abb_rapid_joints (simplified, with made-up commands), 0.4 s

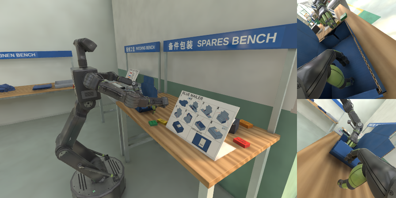R joints 59 53 -73 67 143 -70 -97, 492 -238 52, 2 44 -90, 4 90 44, 62, tips 15 8 124, 24 85 125, 6 85 125, -10 40 66, -21 40 59. L joints 77 28 -98 75 115 -47 -56, 511 45 18, 0 -3 -100, -4 100 -3, 44, tips 16 -17 125, 24 -76 125, 6 -76 125, -10 -40 66, -21 -39 60. Torso joints 454. Base. Camera -119 -1263 543, 47 83 -31, 86 -50 -3
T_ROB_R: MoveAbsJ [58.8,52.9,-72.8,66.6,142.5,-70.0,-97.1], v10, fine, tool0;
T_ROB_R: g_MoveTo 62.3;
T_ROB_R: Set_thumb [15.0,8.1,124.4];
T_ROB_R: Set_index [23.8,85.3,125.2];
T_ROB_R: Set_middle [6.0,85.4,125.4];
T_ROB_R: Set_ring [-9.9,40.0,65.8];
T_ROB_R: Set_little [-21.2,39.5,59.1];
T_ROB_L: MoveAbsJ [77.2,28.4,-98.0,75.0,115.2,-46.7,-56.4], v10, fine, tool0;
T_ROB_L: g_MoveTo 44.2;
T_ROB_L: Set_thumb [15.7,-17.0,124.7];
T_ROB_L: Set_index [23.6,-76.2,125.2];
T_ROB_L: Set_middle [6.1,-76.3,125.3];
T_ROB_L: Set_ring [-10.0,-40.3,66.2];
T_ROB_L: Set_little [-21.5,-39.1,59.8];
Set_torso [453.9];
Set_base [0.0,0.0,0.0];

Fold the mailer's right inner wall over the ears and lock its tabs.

T_ROB_R: MoveAbsJ [57.4,51.5,-70.8,66.0,145.5,-70.9,-98.0], v50, fine, tool0;
T_ROB_R: g_MoveTo 64.0;
T_ROB_R: Set_thumb [15.3,7.8,124.5];
T_ROB_R: Set_index [23.8,85.6,125.2];
T_ROB_R: Set_middle [6.1,87.6,125.9];
T_ROB_R: Set_ring [-10.0,39.9,65.8];
T_ROB_R: Set_little [-20.9,39.6,59.1];
T_ROB_L: MoveAbsJ [75.1,28.4,-97.2,74.0,116.1,-46.0,-58.9], v30, fine, tool0;
T_ROB_L: g_MoveTo 29.1;
T_ROB_L: Set_thumb [13.7,-25.7,123.9];
T_ROB_L: Set_ring [-10.1,-40.5,66.1];
T_ROB_L: Set_little [-21.2,-39.1,59.8];
Set_base [0.0,-0.1,0.0];
